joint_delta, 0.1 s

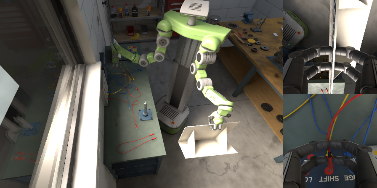R joints 58 6 43 73 120 151 15, 344 -597 140, 10 -9 -99, 70 72 1, 0, tips 18 -7 131, 18 5 131, -18 10 129, -18 -10 129. L joints 46 -18 90 45 111 158 -69, 366 492 190, 0 1 -100, 70 72 1, 0, tips 18 13 129, 18 -2 128, -18 -2 129, -18 13 129. Torso joints 708. Base. Camera 1126 437 1250, -48 -41 -78, -64 77 -1

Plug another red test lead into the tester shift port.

R499567459419509473499500t501521481i500469470m500470476r500530477 L501497504501499501499500t500489493i500517485m500517485r500482488 T499 B500500500
